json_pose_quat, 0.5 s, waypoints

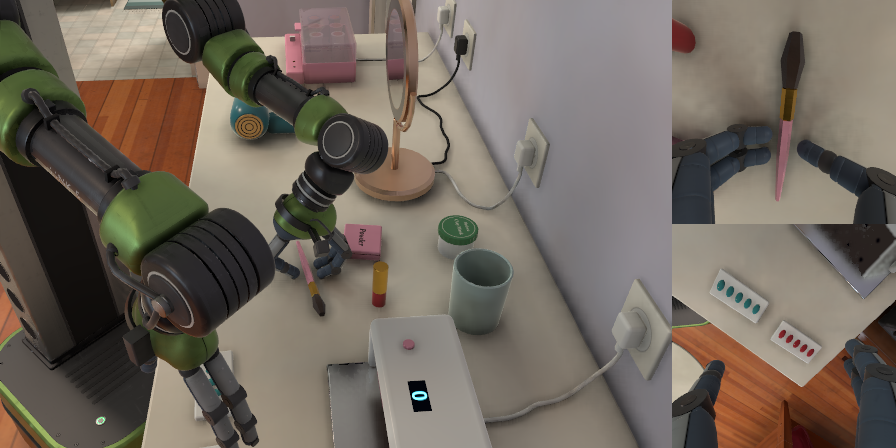R 676 -197 125, 0 0 -100, 100 0 0, 126, tips 0 -75 146, 12 74 147, -12 74 147. L 552 110 1, 0 1 -100, -57 -82 -1, 24, tips 0 21 129, 12 -20 131, -12 -20 131. Camera 1036 -391 663, -50 59 -63, 76 65 0
{"right": {"position": [0.676, -0.197, 0.125], "rotation": [0.001, -0.707, -0.707, 0.001], "gripper": 0.126, "thumb": [0.000, -0.075, 0.146], "index": [0.012, 0.074, 0.147], "middle": [-0.012, 0.074, 0.147]}, "left": {"position": [0.552, 0.110, 0.001], "rotation": [0.004, -0.954, 0.300, 0.000], "gripper": 0.024, "thumb": [0.000, 0.021, 0.129], "index": [0.012, -0.020, 0.131], "middle": [-0.012, -0.020, 0.131]}}

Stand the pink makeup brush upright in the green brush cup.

{"left": {"gripper": 0.009, "thumb": [0.000, 0.013, 0.130], "index": [0.012, -0.011, 0.131], "middle": [-0.012, -0.011, 0.131]}}
